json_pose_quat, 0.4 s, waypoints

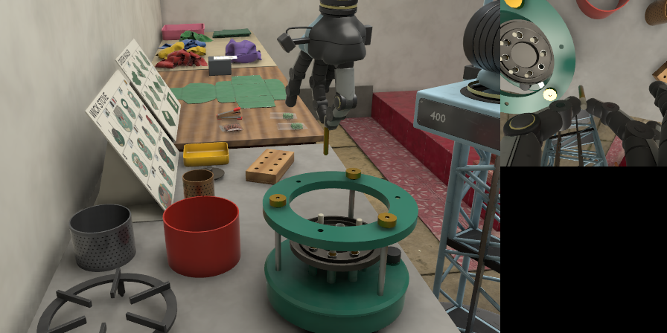R 424 -96 283, -3 -11 -99, -20 -97 12, 3, tips 0 -15 175, 30 95 176, 0 12 177, -30 103 174. Base. Camera 966 553 540, -46 -79 -39, -86 51 -3
{"arm": {"position": [0.424, -0.096, 0.283], "rotation": [0.057, 0.993, -0.101, -0.008], "gripper": 0.003, "thumb": [0.000, -0.015, 0.175], "index": [0.030, 0.095, 0.176], "middle": [0.000, 0.012, 0.177], "ring": [-0.030, 0.103, 0.174]}, "base": [0.000, 0.000, 0.000]}

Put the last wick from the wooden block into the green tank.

{"arm": {"position": [0.451, -0.028, 0.271], "rotation": [0.053, 0.988, -0.148, -0.011], "gripper": 0.000, "thumb": [0.000, -0.003, 0.170], "index": [0.030, 0.094, 0.176], "middle": [0.000, -0.007, 0.168], "ring": [-0.030, 0.108, 0.170]}}
